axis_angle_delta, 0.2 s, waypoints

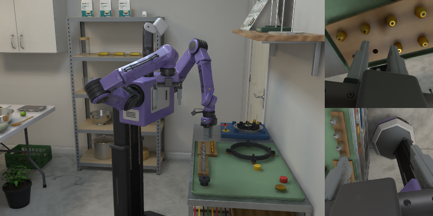R 345 -296 359, 0 0 -100, -81 -59 0, 94. L 384 92 81, 0 0 -100, -7 -100 0, 31. Base. Camera 1060 -1536 705, -50 83 -25, 86 51 0

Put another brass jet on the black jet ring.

right position: 0.0 0.0 0.0
left position: -1.1 -3.3 -1.0; rotation: -0.28 0.05 -0.96 1.7
base: 0.0 0.0 0.0
